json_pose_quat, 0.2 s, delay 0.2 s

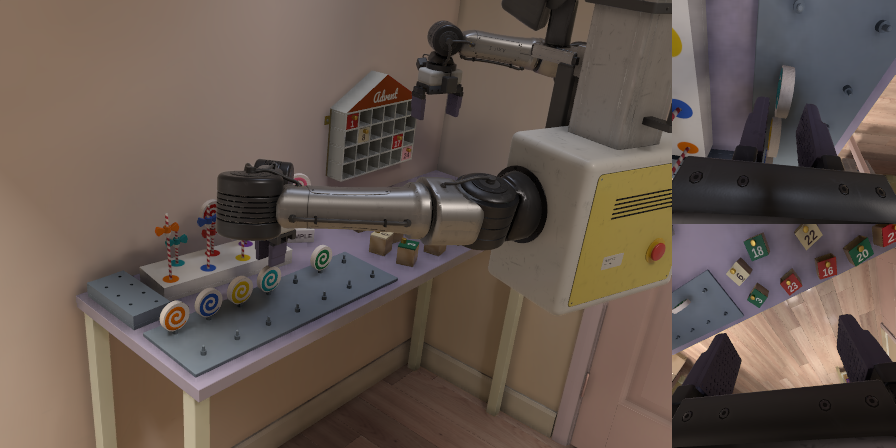R 544 -59 348, 0 0 -100, 0 -100 0, 94. L 439 417 102, 0 0 -100, -96 -28 0, 29. Base. Camera -728 986 764, 78 -48 -41, -50 -86 7
{"right": {"position": [0.544, -0.059, 0.348], "rotation": [0.000, -1.000, 0.000, 0.000], "gripper": 0.094}, "left": {"position": [0.439, 0.417, 0.102], "rotation": [0.001, -0.799, 0.601, -0.002], "gripper": 0.029}, "base": [0.000, 0.000, 0.000]}

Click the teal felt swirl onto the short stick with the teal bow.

{"left": {"position": [0.439, 0.417, 0.075]}}
